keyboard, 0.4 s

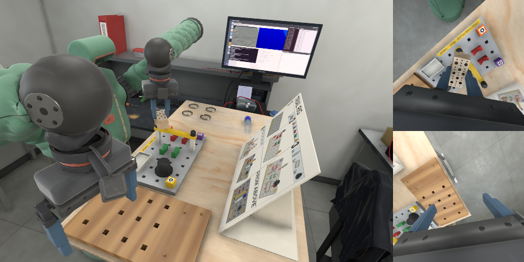R -134 305 220, 0 100 0, -56 0 -83, 110. L -105 346 670, 0 100 1, 94 0 35, 33. Base. Camera 1581, 3 52 85, 100 -6 0

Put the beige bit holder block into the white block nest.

L> a25 s40 e16 x11
